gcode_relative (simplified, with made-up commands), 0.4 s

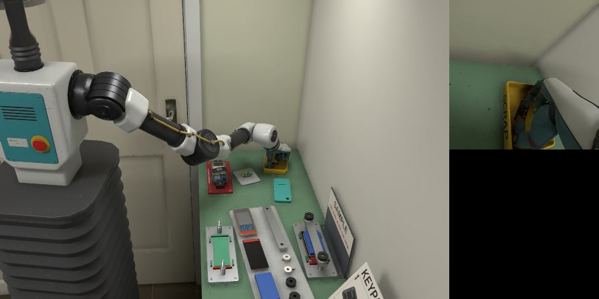R 467 -640 2, 0 -1 -100, 83 -55 0, 23, tips 17 21 107, 17 72 108, 7 45 62, -10 43 56, -22 42 51. Base. Camera -948 -572 986, 83 8 -55, 10 -100 1

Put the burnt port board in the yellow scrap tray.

G91 G1 X0.0 Y0.0 Z0.0 A0.0 B0.0 C0.0 S26.1
M100 (thumb) -0.2 -10.1 1.4
M100 (index) -1.1 9.5 0.7
